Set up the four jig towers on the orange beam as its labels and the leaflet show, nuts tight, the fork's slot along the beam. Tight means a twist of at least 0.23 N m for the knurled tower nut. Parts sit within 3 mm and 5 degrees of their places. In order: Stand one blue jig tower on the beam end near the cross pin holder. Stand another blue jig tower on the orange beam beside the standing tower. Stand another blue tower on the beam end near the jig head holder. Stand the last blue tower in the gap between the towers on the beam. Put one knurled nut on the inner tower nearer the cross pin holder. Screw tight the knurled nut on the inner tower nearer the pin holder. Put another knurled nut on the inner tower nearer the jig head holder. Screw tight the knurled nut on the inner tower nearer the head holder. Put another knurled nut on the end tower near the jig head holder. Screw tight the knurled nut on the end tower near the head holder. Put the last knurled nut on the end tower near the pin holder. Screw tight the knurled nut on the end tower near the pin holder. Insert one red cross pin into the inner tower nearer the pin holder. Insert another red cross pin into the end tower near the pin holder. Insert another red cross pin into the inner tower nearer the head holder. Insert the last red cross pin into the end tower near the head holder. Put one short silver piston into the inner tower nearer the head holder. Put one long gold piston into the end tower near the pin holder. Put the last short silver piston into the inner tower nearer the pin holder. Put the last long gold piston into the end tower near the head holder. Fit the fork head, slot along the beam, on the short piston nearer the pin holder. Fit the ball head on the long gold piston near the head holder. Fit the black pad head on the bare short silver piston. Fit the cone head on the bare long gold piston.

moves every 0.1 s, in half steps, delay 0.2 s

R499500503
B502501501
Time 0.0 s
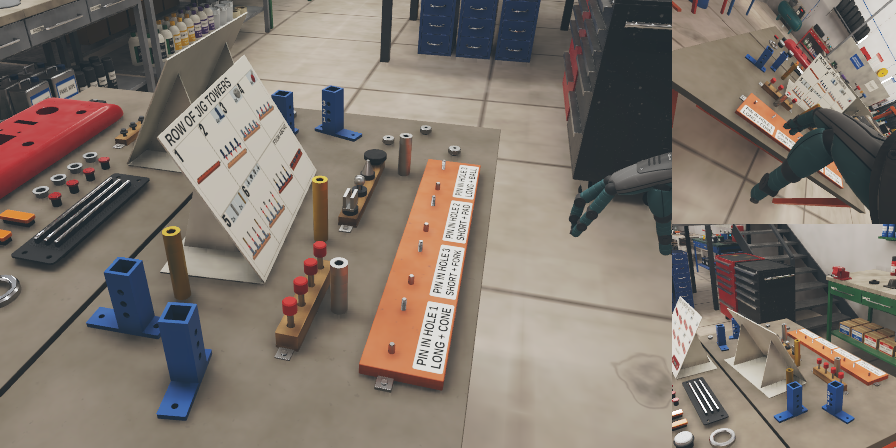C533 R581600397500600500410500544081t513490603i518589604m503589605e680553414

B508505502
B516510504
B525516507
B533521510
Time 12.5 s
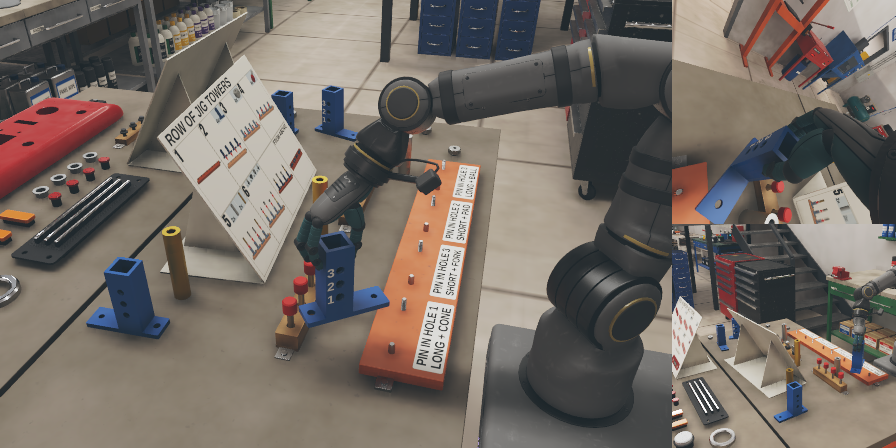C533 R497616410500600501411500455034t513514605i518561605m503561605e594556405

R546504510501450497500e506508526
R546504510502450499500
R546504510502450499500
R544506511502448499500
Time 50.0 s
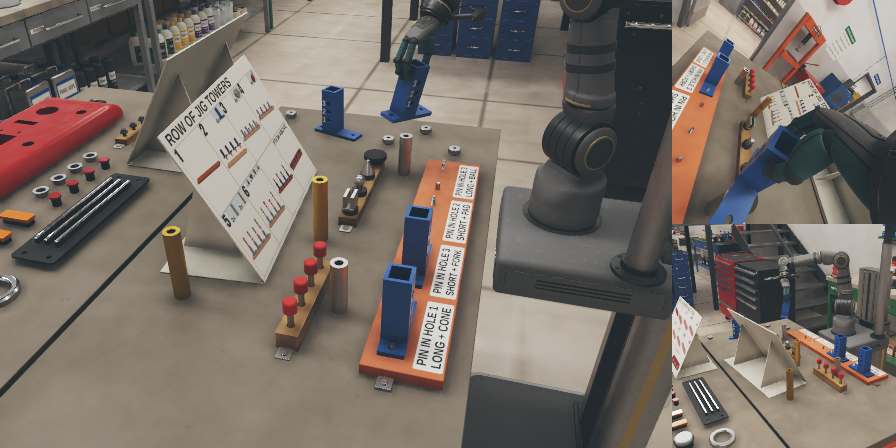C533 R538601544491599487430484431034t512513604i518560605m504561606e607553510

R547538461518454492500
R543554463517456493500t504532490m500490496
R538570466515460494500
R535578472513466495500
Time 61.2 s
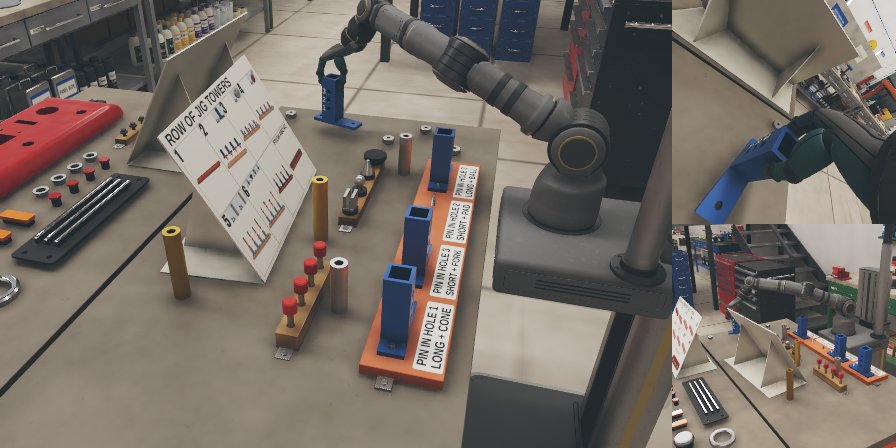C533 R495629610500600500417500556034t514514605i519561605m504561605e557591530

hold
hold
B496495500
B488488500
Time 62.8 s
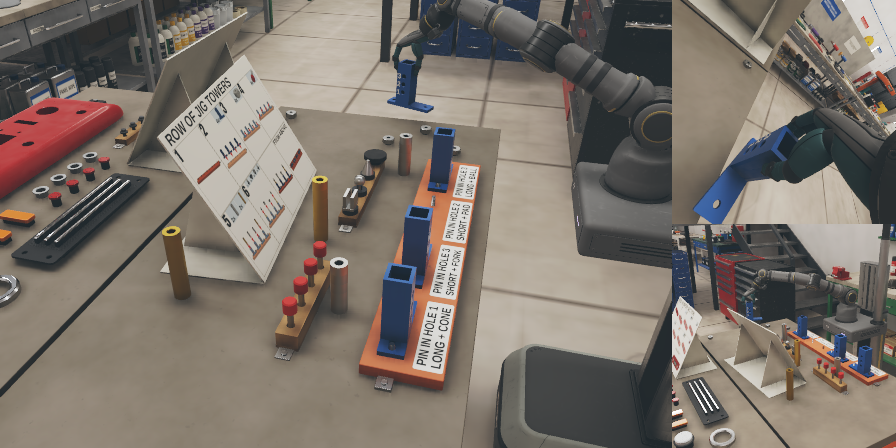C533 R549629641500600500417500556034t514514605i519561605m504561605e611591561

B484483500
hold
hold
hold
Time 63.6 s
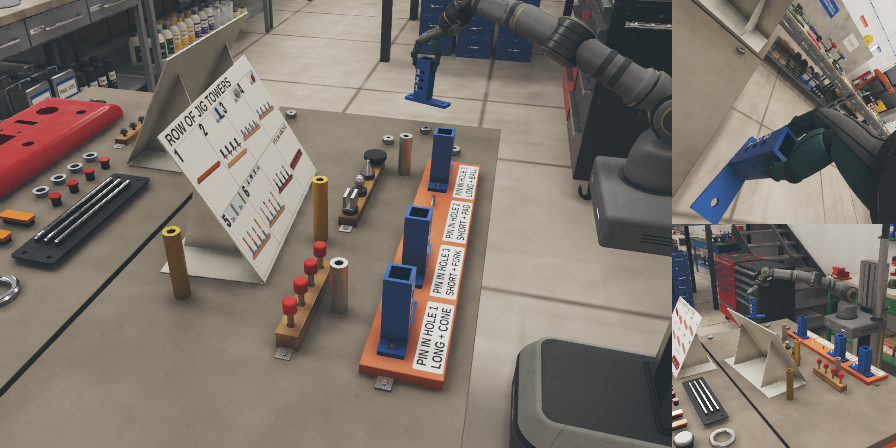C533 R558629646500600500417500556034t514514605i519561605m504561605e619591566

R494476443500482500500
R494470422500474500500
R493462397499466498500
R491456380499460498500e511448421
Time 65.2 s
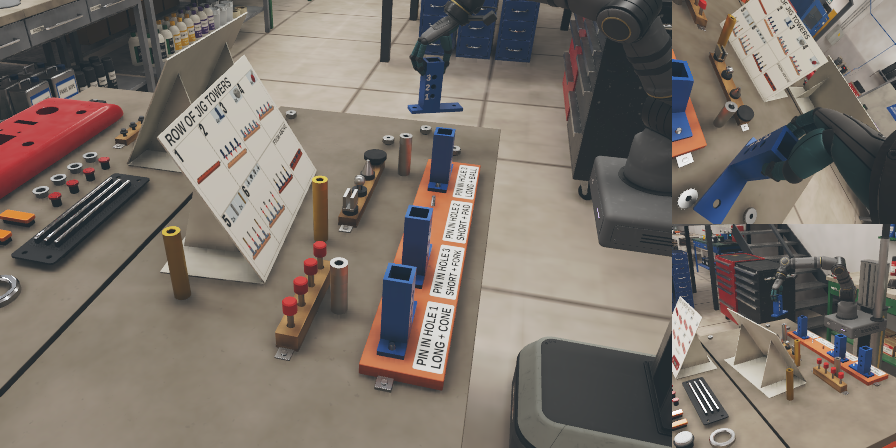C533 R550608574500600501403500477034t514514605i519561605m504561605e632566530

R490452364499456498500e514496476
R490454364499456498500e507502477
R490458364499454498500e501506478
R490466364500454500500e496508481
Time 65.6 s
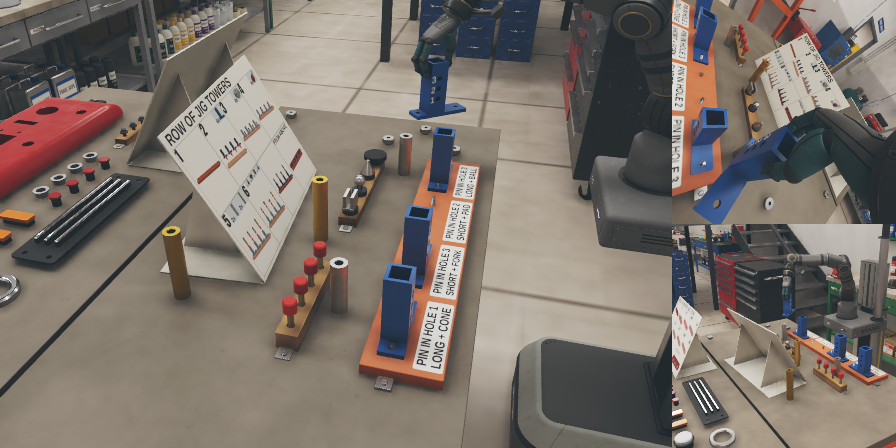C533 R548601552500600501412501453034t514514605i519561605m504561605e635565526

R488474363500454500500e491512480
R488484363500456500500e485518479
R490492369499456498500
R491502375497458499500
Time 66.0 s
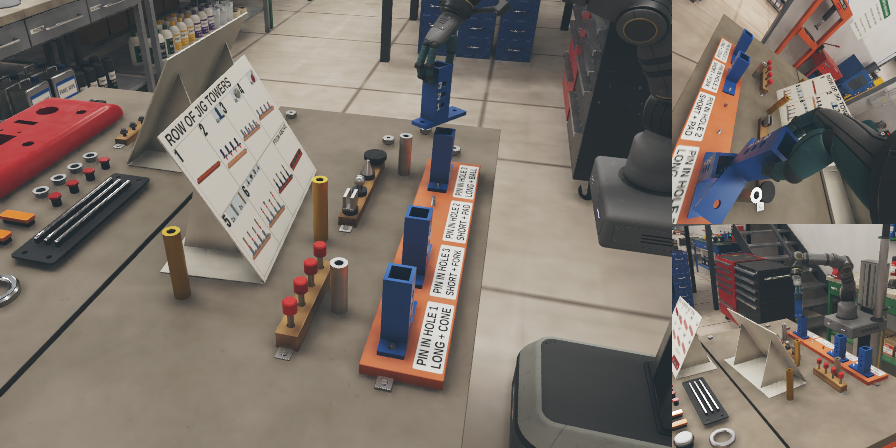C533 R545597529500600501427501432034t514514605i519561605m504561605e634566523

R491518387497458499500
R492538396498458501500
R493562409500458500500
R494582420500460500500
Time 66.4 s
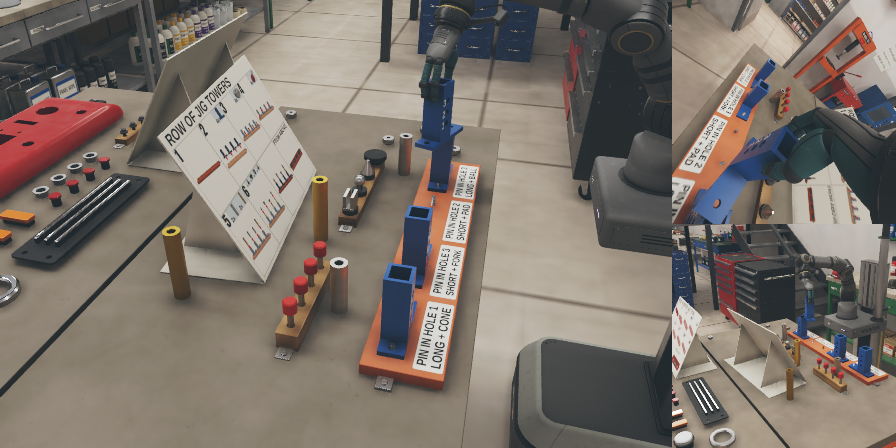C533 R543600509500600501445501416034t514514605i519561605m504561605e630571520

R496588435500464500500
R498584445500470500500e479536476
R499568459500476500500
R502554471500482500500
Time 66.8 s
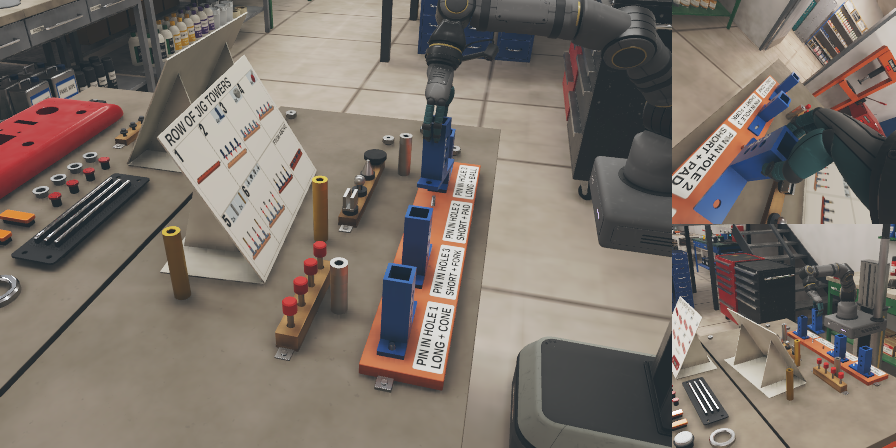C533 R542615497500600501464501407034t514514605i519561605m504561605e626576517

R501534483
R503520494
R502506499500498500500
hold
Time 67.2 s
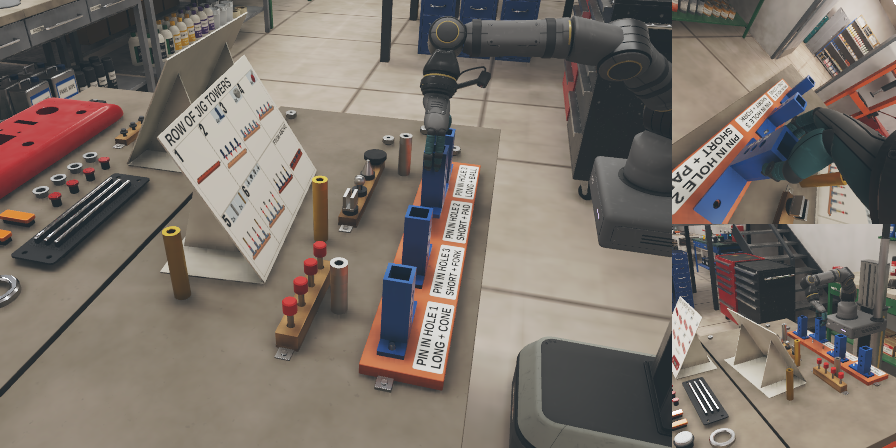C533 R542624493500600501472501404034t514514605i519561605m504561605e624580514

hold
hold
R503492501
Rt501530491i498481495m500490497
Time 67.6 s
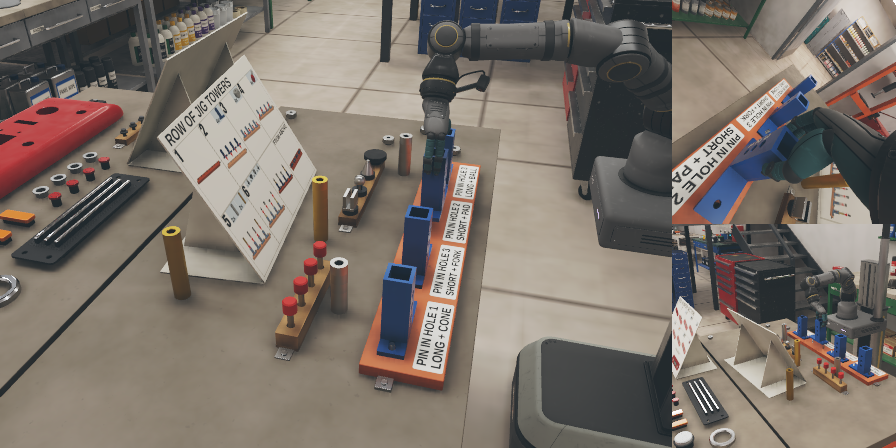C533 R542624493500600501472501404034t514514605i519561605m504561605e624580514

R504492502
hold
hold
hold
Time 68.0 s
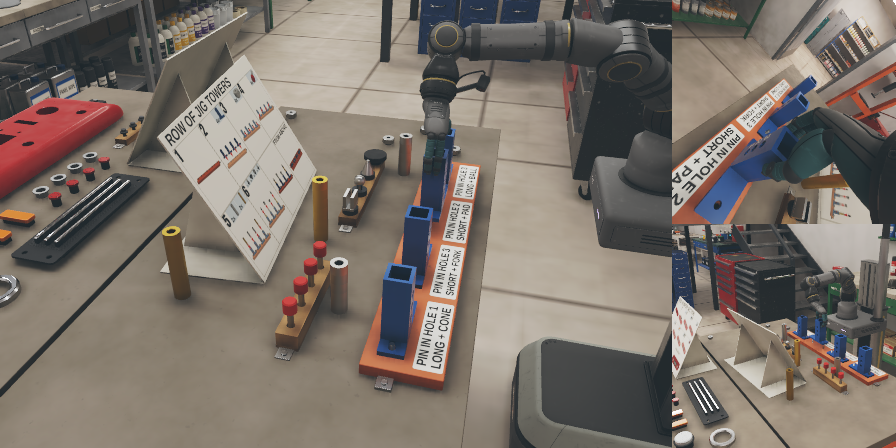C533 R542624493500600501472501404034t513514605i518561605m504561605e624580514

hold
hold
hold
hold
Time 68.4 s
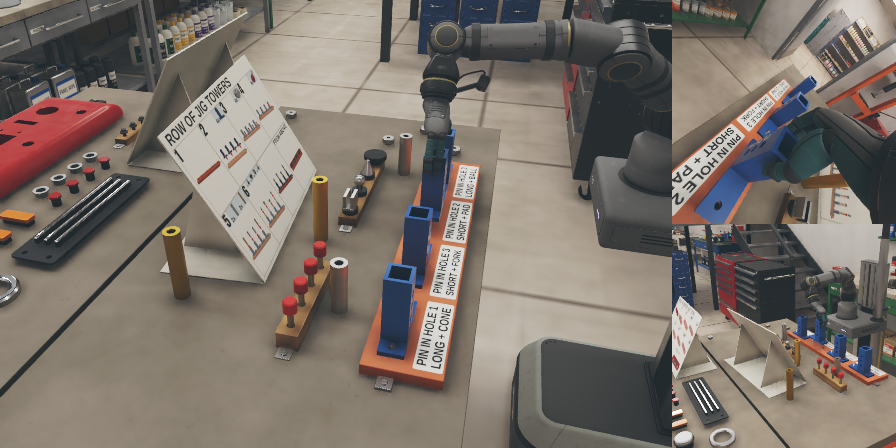C533 R542624493500600501472501404034t513514605i518561605m504561605e624580514

hold
R501494502
R501496502
R499498503
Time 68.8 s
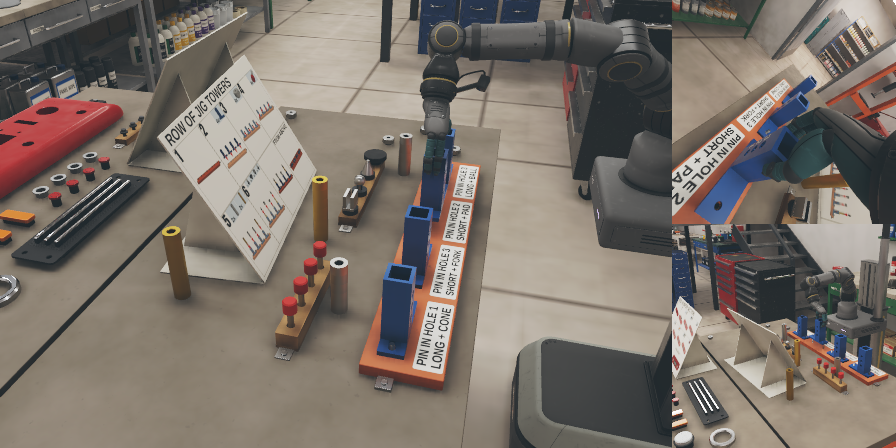C533 R542624493500600501472501404034t513514605i518561605m504561605e624580514

R499498503
R499498503
R498498501
R498502501
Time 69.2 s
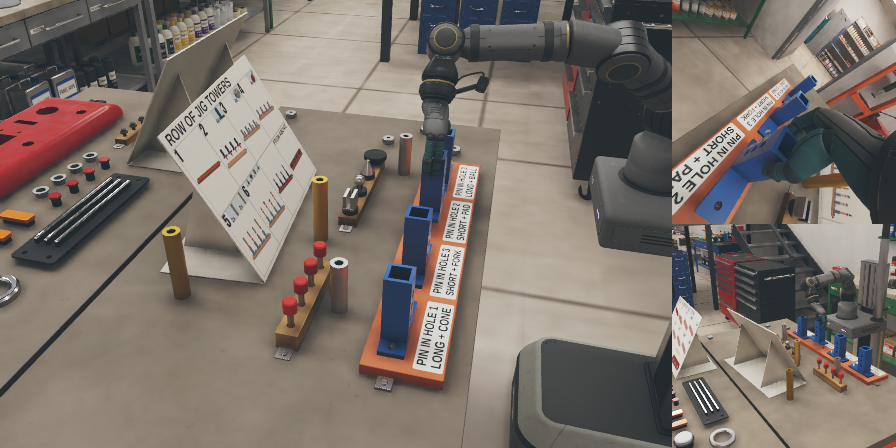C533 R541625493500600501472501404034t513514605i518561605m504561605e624580514

R501508502
R502512503
R504516502
R503520501
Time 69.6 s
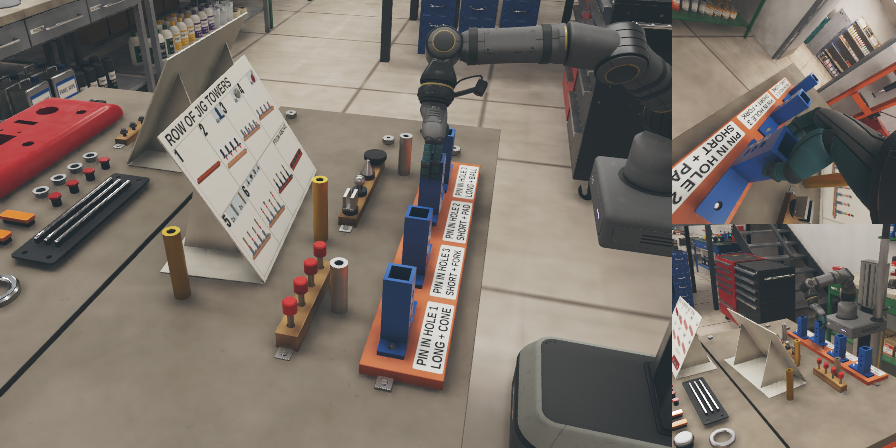C533 R541628493500600501472501404034t513514605i518561605m504561605e623581514

R503522501
R503514501
R502504503
hold
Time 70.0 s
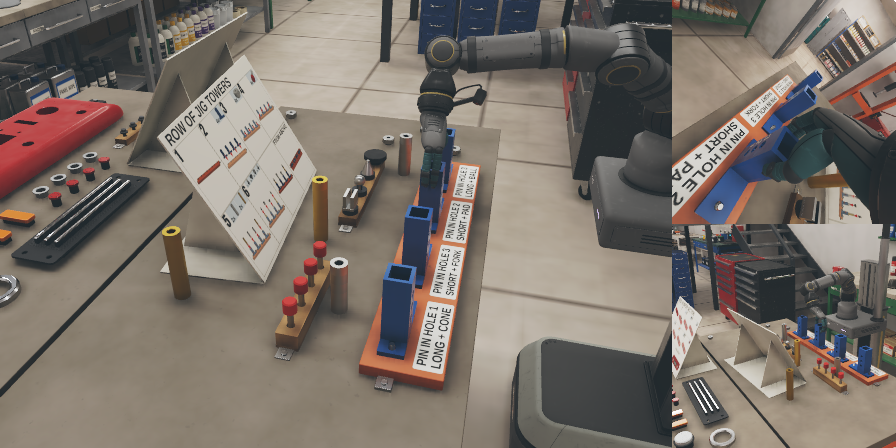C533 R541632493500600501472501404034t513514605i518561605m504561605e623581514

hold
R501500502t502523494i499485496m500492498
Rt500508499i500495499m500497499
R501498502t500499500i500501500m500501500
Rt500499500
Rt500499500i500502500m500502500
R502494503t500499500i500502500m500503500
R502474503t500495500i500506500m500506500
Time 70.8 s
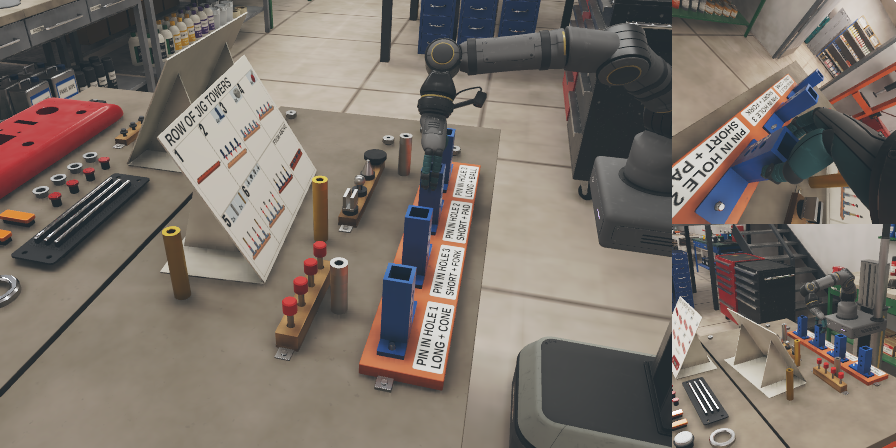C533 R541632493500600501472501404039t513512605i518563605m504563605e623581514

R501450506t500492499i500510500m500510500
R499440517500504500500t500494500m500508500
R495442535500508500500
R493454567500514500500
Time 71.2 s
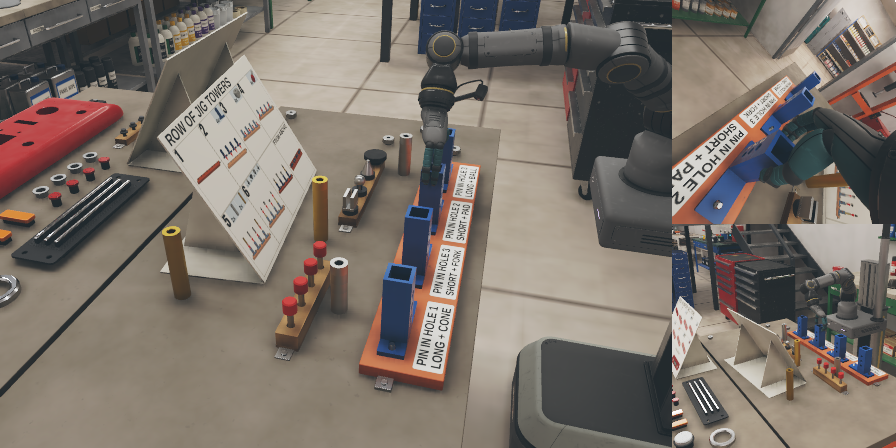C533 R541626493500600501472501404054t513505604i518571606m504572605e624580515

R488464598498520501500t500501500e498486529
R486480622498526501500e497488530
R483498633498528501500
R484514637500530500500
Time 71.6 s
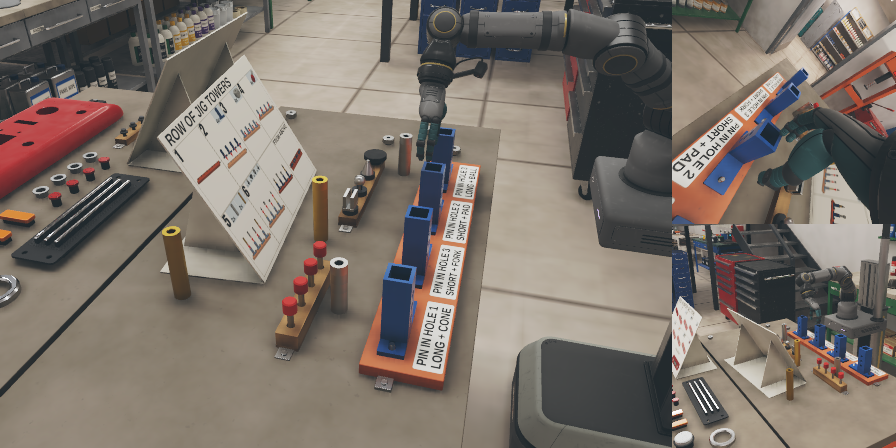C533 R540620507500600501463501407056t513505605i518573606m504573605e624578519

R484524637500530500500
R485530639500530500500
R484532637500530500500
R484532637500530500500e475522548
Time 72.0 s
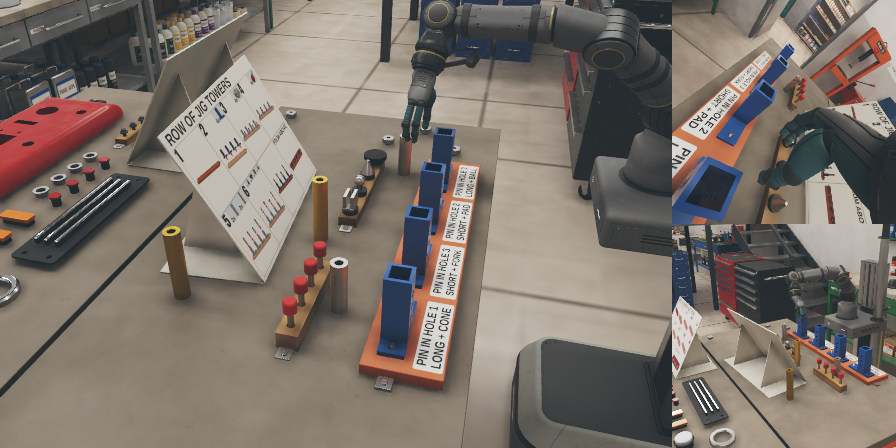C533 R537623529500600500447500415055t513505605i518573606m504573605e622578526

R484534637500530500500
R483536636500530500500
R484540635500530500500
R485550632500530500500
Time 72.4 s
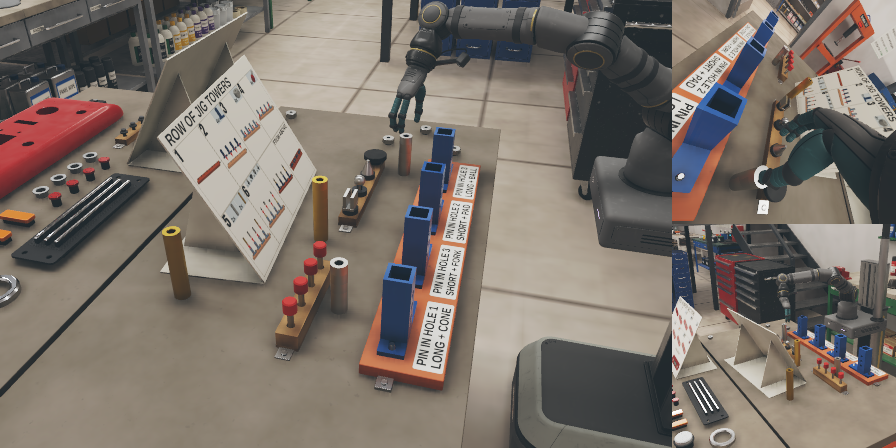C533 R534629551500600500434500425055t513505605i518573606m504573605e617582535

R485558628501530502500
R486564625501530502500
R486566622501530502500
R487564612500528500500
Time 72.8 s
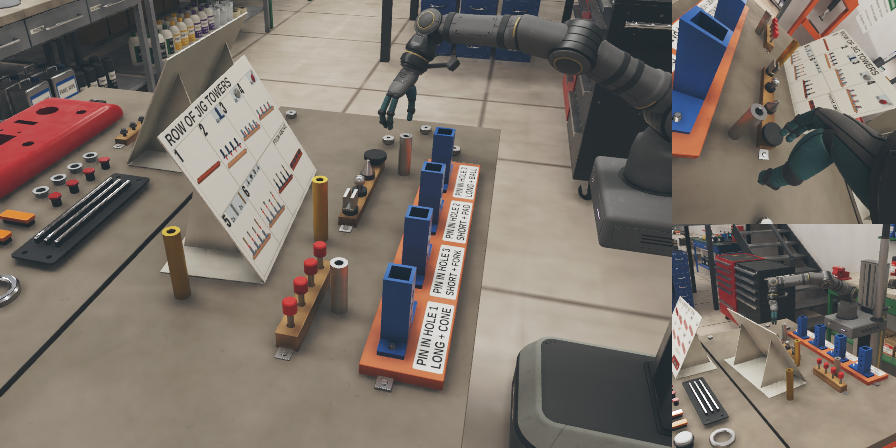C533 R532638572500600500422500438055t513505605i518573606m504573605e614589546

R489560599500524500500
R493554574500518500500
R495546547
R498530524499506503500
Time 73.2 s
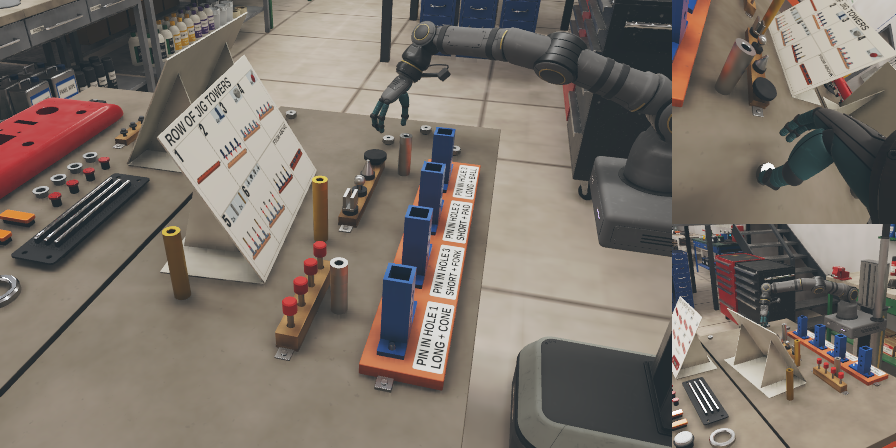C533 R530648589501600500414501449055t513505605i518573606m504573605e613598557

hold
hold
R500500500
hold
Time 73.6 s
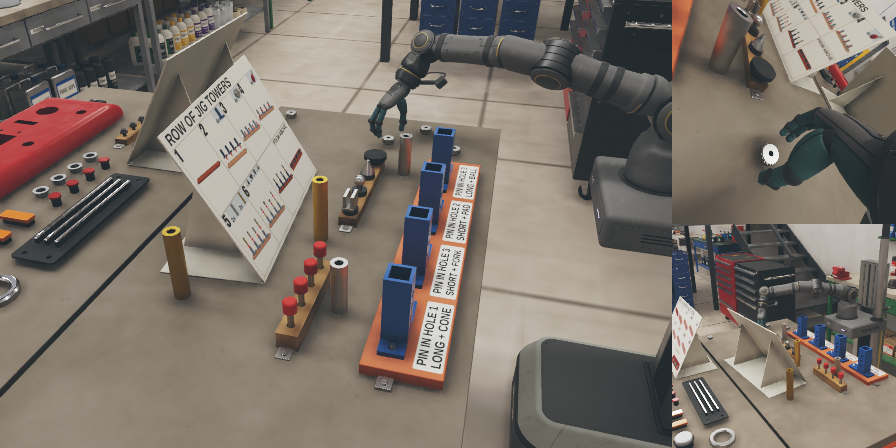C533 R530652592500600500412500452055t513505605i518573606m504573605e613600559

hold
hold
hold
R498500501
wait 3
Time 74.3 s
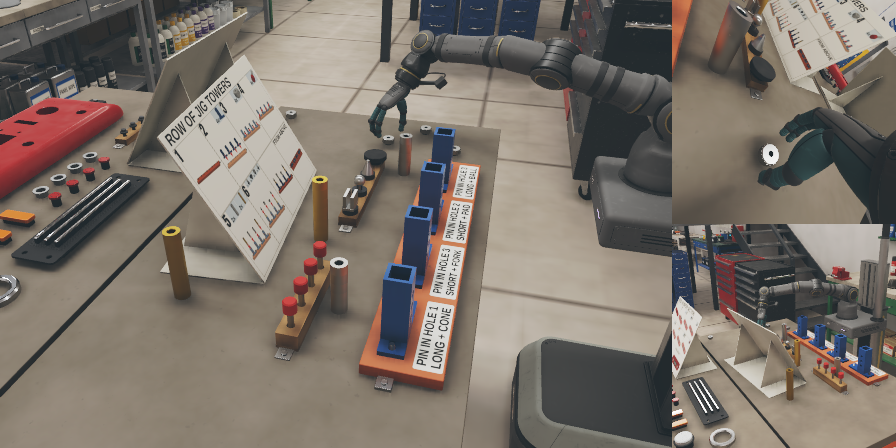C533 R530652592500600500413500451055t513505605i518573606m504573605e613601560

R500500500
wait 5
R500514500t500505500i500495500m500494500e494510494
R500528500t500511500i500490500m500489500
R499534498t500512500i500489500m500488500
R500526500t500511500i500488500m500488500
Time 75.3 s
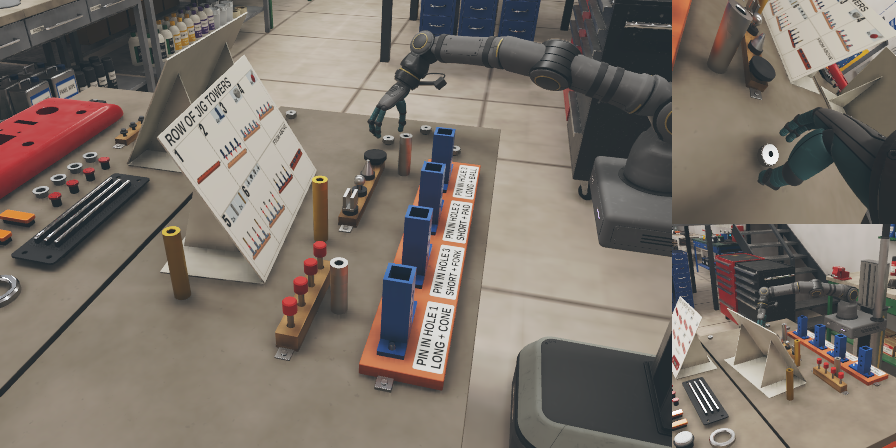C533 R530653592500600500413500452051t513508605i518571606m504571605e612602559

R500514500t500510500i500487500m500488500
Rt500510500i500489500m500492500
Rt500506500i500496500m500497500
Rt500505498i500496498
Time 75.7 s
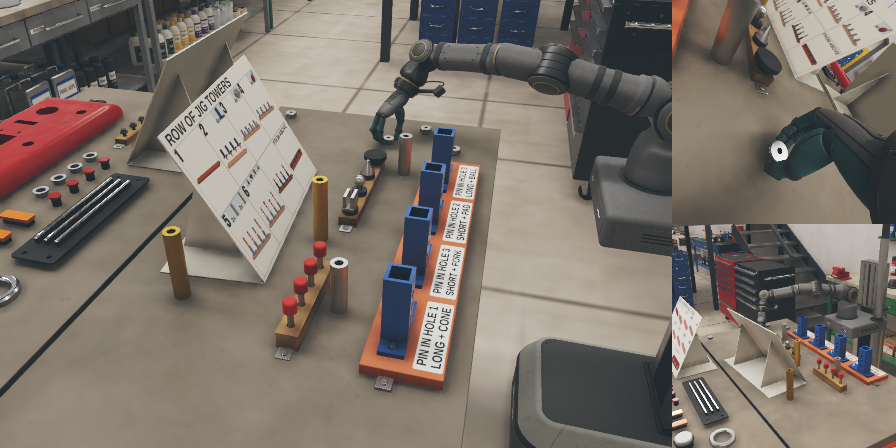C533 R529657592500600500413500452025t513520605i518557606m504556606e611603559

Rt501511496i499493497m500497498
R501500502t501516495i499489496m500495497
R501492502
R501480502t501517496i500489497m500494498
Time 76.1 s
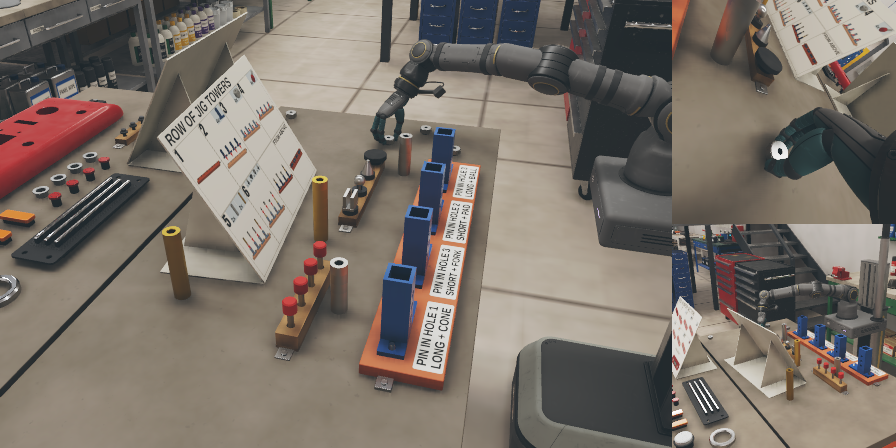C533 R529657592500600500413500452023t513520604i518556605m504556605e611603559

R501462502
R500452500
R500460500
R502476499
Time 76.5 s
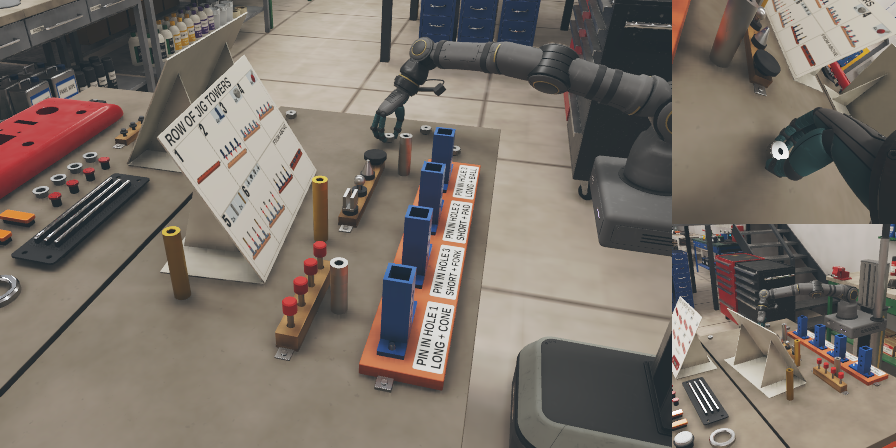C533 R529654592500600500413500452022t513521604i519555605m503555605e612602559

hold
hold
R501498502
hold
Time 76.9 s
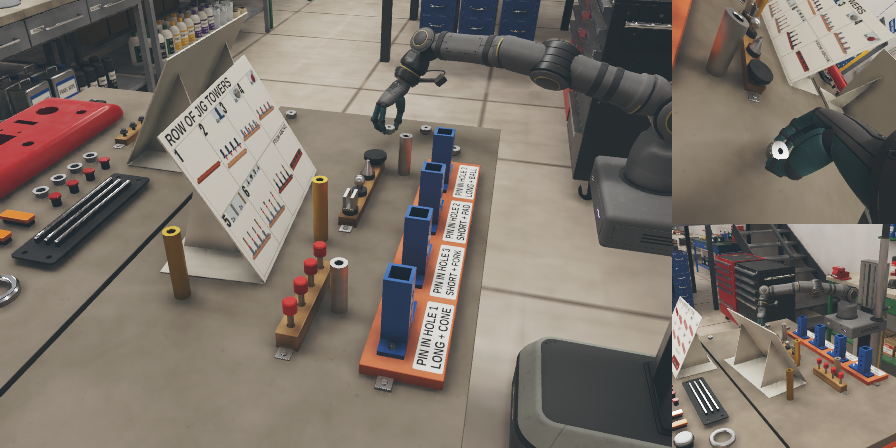C533 R530650592500600500413500452022t512521604i519555605m503555605e612600559

hold
R501482474
R502466445
R504446412
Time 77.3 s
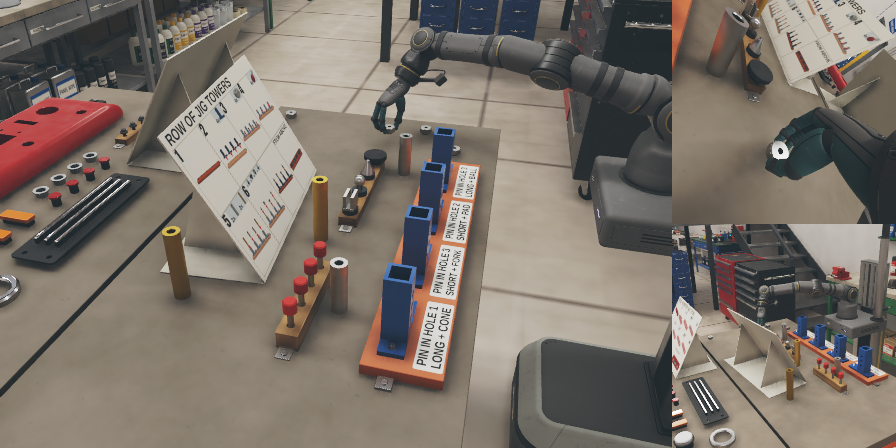C533 R530650592500600500413500452022t512521604i519555605m503555605e612600558

R507436394
R506430385e519434403
R507428382t503516495i498488496
R508430379
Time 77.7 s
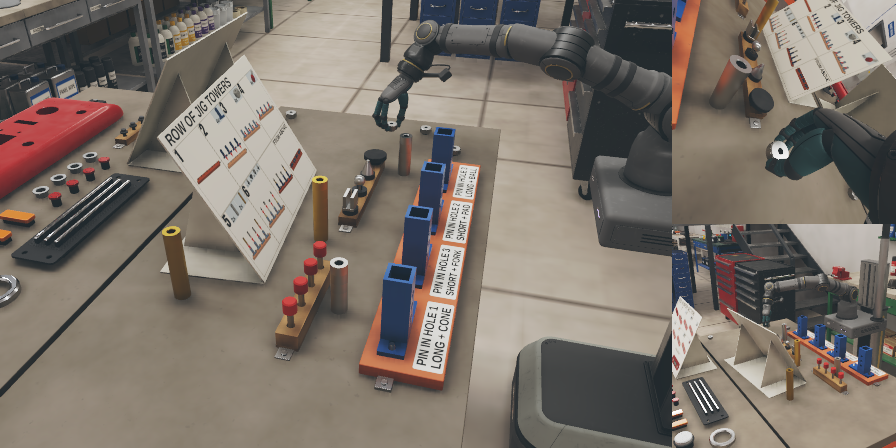C533 R530640576499600500412499452022t512521604i519555605m503555605e614588544

R508436377501500497500
R509446374
R507458370e538468426
R508466368e539476428
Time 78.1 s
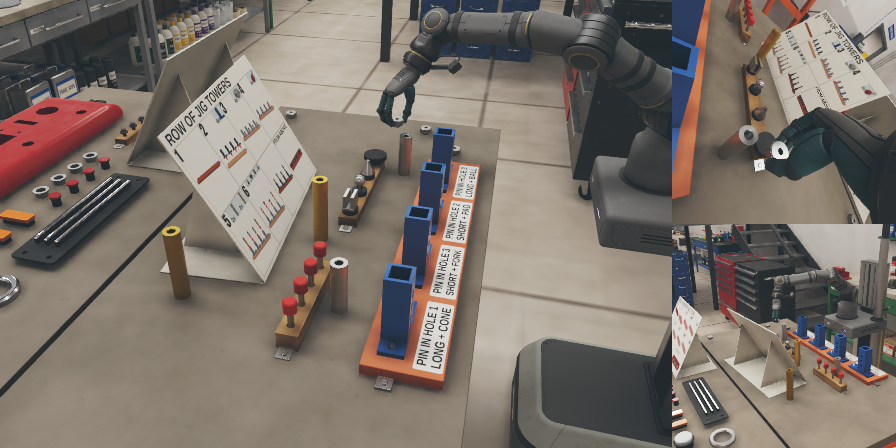C533 R531630556500600500412500452022t514521604i517555605m503555605e619580530

R507470366e538482431
R507472366e539484437
R507472366e537490441
R507474366500502500500t500517496i500489497
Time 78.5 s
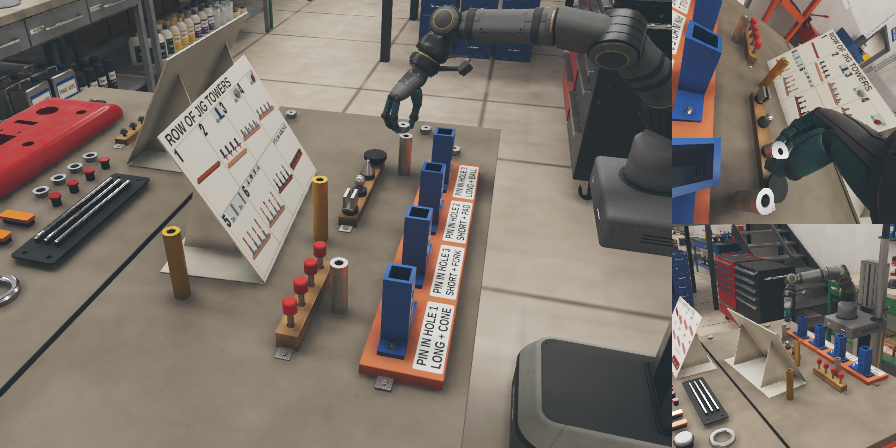C533 R532625533500600500412501452022t514521604i517555605m503555605e625576519

R508474365
R507474366
R508476365
R507484366
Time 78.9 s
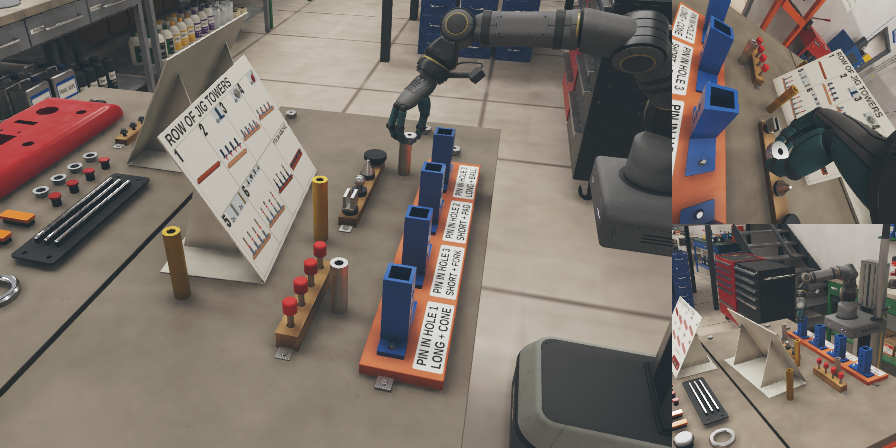C533 R533620511501600501412501453022t513521605i518555605m503555605e631575510

R508496368e513524455
R507520378e509530455
R506546392e507536456
R503574407e505538457
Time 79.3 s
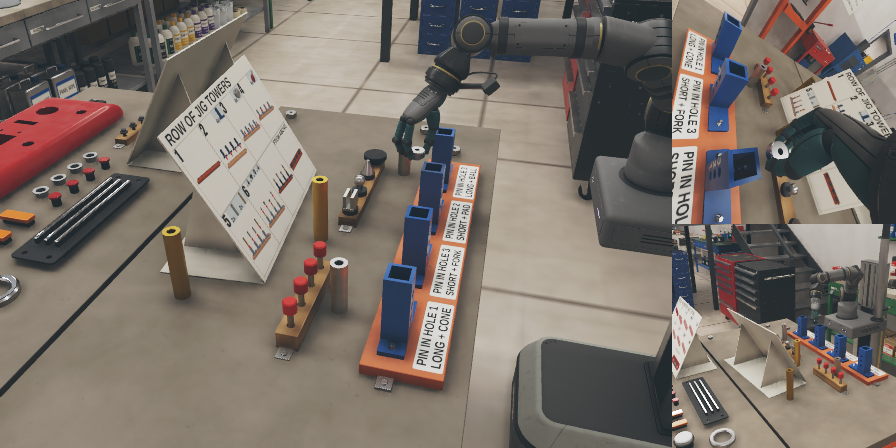C533 R533619489501600501412501453022t513521605i518555605m503555605e633578503

R503594419
R503600431
R503594442
R503578459
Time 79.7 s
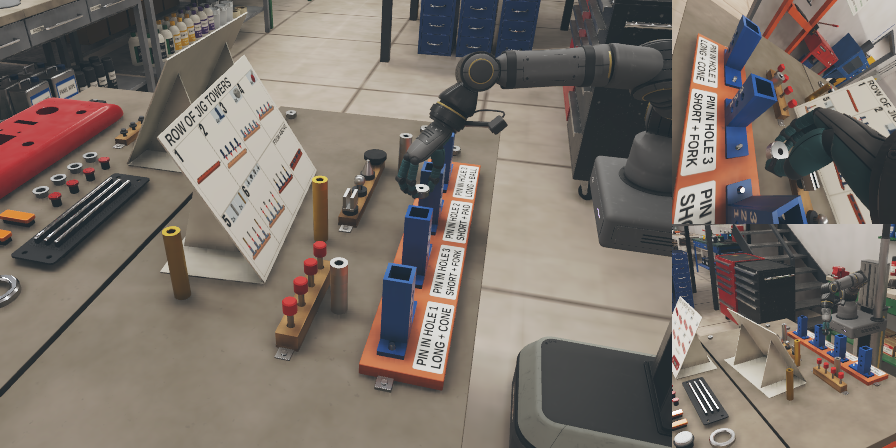C533 R534633474501600501412501453022t513521605i518555605m503555605e633585497

R503562477
R502538492
R501518497
hold
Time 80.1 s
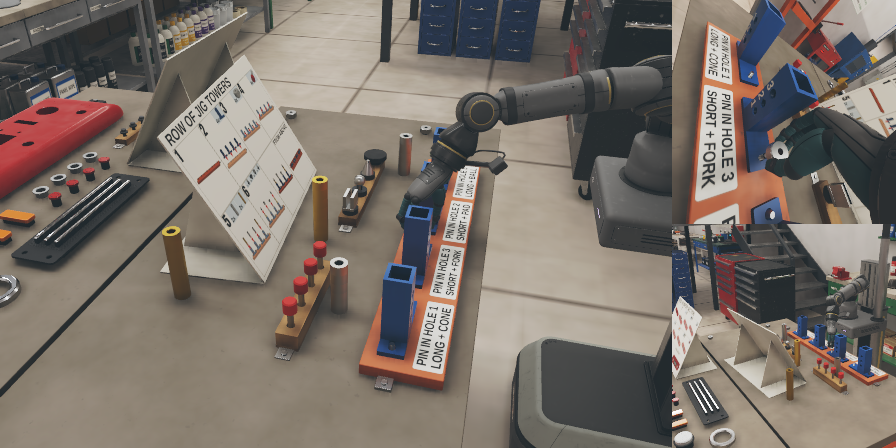C533 R534645469501600501412501453022t513521605i518555605m503555605e633589494

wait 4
R500498504
hold
hold
hold
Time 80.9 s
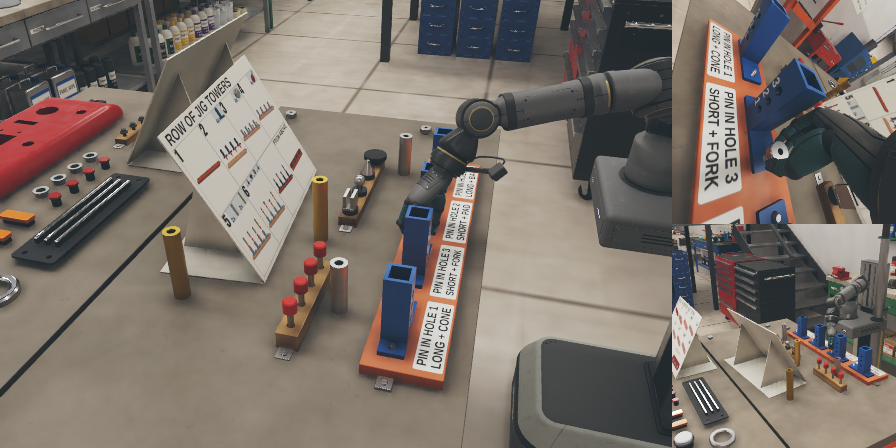C533 R534646468500600500412501453022t513521605i518555605m503555605e633589494

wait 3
R501504502
R501510502497502499500
R501514502
R501514502499506498500
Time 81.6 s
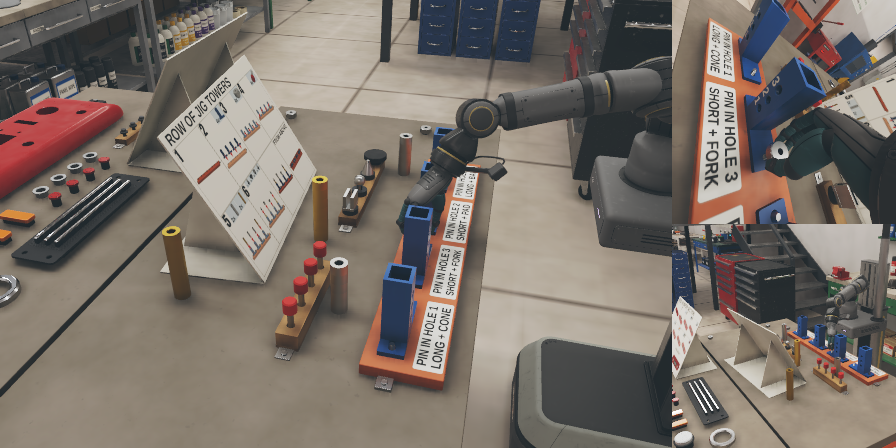C533 R534646469500600500412501453022t513521605i518555605m503555605e633589494

R501510502501538497500
R501506502502574499500e530546452
R500500500500602500500
R500498500501608502500
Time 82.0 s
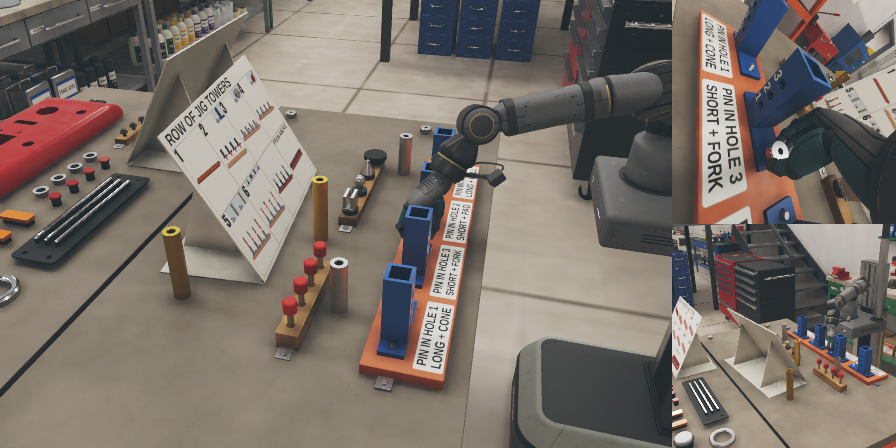C533 R534648469502600500405502468022t513521605i518556606m503555605e634592491

R501496502502582503500
R501496502502548503500
R501498502
hold
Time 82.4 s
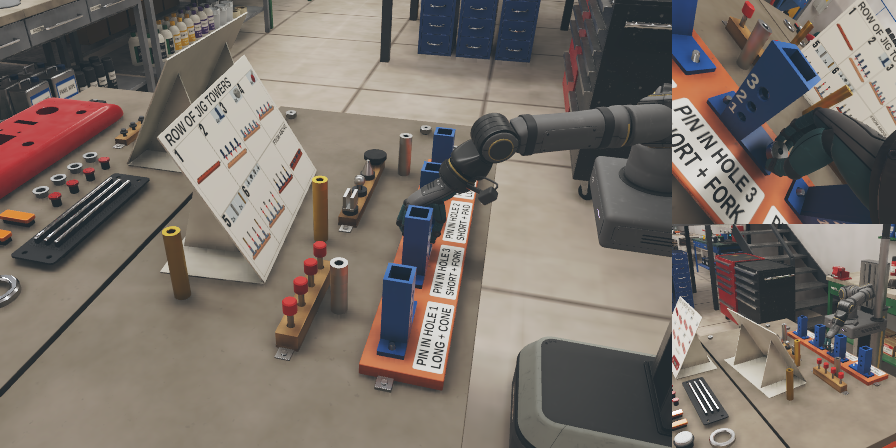C533 R534648468501600500401501517022t513521605i518556606m503555605e637602485

hold
hold
Rt501508498i499494498m501497499
Rt500499500i500499500m500499500
Ri500501500m500501500
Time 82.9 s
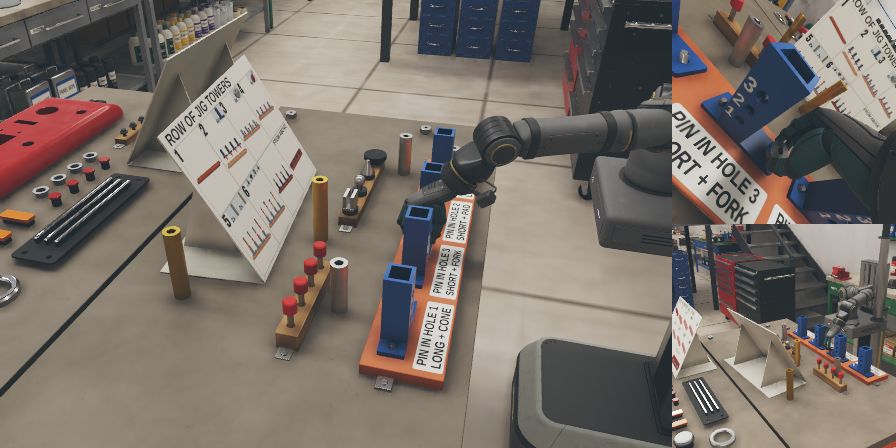C533 R534648468501600500402501519022t513521605i518556606m503556605e637602485

Rt500499500i500502500m500502500
Rt500499500i500502500m500502500
Rt500498500i500503500m500503500
Rt500495500i500505500m500505500
